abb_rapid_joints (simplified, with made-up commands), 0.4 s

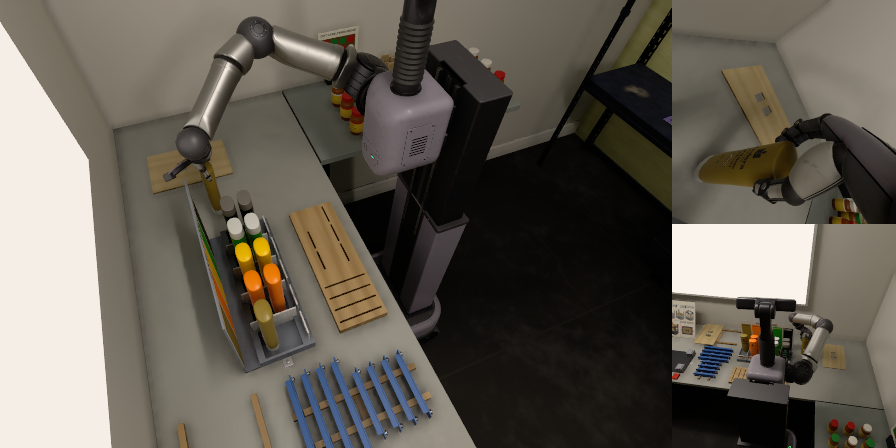R joints 117 25 50 86 -84 -97 128, 518 -174 163, -17 -2 -99, 15 -99 0, 45, tips 13 10 105, 20 67 105, 5 68 105, -8 34 50. Torso joints 811. Base. Camera 495 666 955, -24 -55 -80, -93 37 1
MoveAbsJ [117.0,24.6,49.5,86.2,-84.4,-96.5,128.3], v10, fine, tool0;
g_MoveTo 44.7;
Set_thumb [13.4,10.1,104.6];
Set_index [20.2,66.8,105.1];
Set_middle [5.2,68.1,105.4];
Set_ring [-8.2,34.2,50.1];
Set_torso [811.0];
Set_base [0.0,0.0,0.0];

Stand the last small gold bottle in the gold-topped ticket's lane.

MoveAbsJ [133.1,35.1,52.9,111.5,-86.5,-99.1,120.6], v300, fine, tool0;
g_MoveTo 30.0;
Set_thumb [15.0,38.9,97.6];
Set_index [18.3,51.7,102.3];
Set_middle [5.1,52.0,101.3];
Set_ring [-8.2,35.2,48.1];
